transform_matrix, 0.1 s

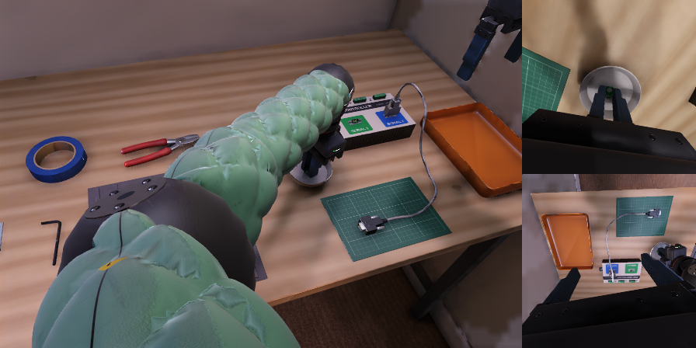R 675 -452 288, 0 0 -100, 0 100 0, 110. L 799 -225 16, 0 0 -100, 100 6 0, 14. Camera 399 159 622, 54 -35 -76, -49 -87 5
right matrix: -1.000 0.000 -0.002 0.675 0.000 1.000 0.001 -0.452 0.002 0.001 -1.000 0.288; gripper: 0.110
left matrix: -0.057 0.998 0.004 0.799 0.998 0.057 0.002 -0.225 0.002 0.004 -1.000 0.016; gripper: 0.014

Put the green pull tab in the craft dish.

right matrix: -1.000 0.001 -0.001 0.675 0.001 1.000 0.000 -0.453 0.001 0.000 -1.000 0.288
left matrix: -0.057 0.998 0.005 0.798 0.998 0.057 0.002 -0.225 0.002 0.005 -1.000 0.015; gripper: 0.036
